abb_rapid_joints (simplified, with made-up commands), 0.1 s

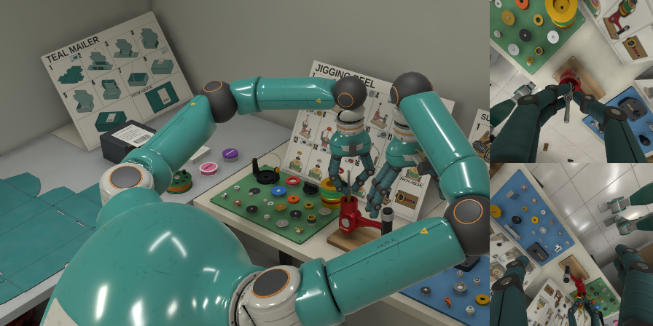R joints 133 67 -69 99 113 -106 -89, 482 -156 254, 1 0 -100, -90 43 0, 126, tips 0 -75 146, 12 74 147, -12 74 147. L joints 123 49 -73 82 -80 97 23, 567 80 141, 0 0 -100, 79 -61 0, 3, tips 0 10 145, 12 -9 146, -12 -11 146. Torso joints 356. Base. Camera -536 -1011 1153, 51 69 -52, 77 -63 -8
T_ROB_R: MoveAbsJ [132.6,67.2,-68.7,98.8,113.2,-106.1,-88.5], v10, fine, tool0;
T_ROB_R: g_MoveTo 126.1;
T_ROB_R: Set_thumb [0.0,-74.9,145.6];
T_ROB_R: Set_index [11.5,73.6,146.7];
T_ROB_R: Set_middle [-11.5,73.6,146.7];
T_ROB_L: MoveAbsJ [123.2,49.0,-73.0,81.8,-80.4,97.0,23.4], v10, fine, tool0;
T_ROB_L: g_MoveTo 2.8;
T_ROB_L: Set_thumb [0.0,10.0,144.9];
T_ROB_L: Set_index [11.5,-9.2,146.1];
T_ROB_L: Set_middle [-11.5,-10.8,146.2];
Set_torso [356.2];
Set_base [0.0,0.0,0.0];

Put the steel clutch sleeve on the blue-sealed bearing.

T_ROB_L: MoveAbsJ [122.3,49.0,-73.2,82.3,-81.0,96.2,23.5], v60, fine, tool0;
T_ROB_L: g_MoveTo 0.0;
T_ROB_L: Set_thumb [0.0,5.2,142.8];
T_ROB_L: Set_index [11.5,-7.5,145.4];
T_ROB_L: Set_middle [-11.5,-5.0,143.7];
Set_base [-0.2,0.1,0.0];
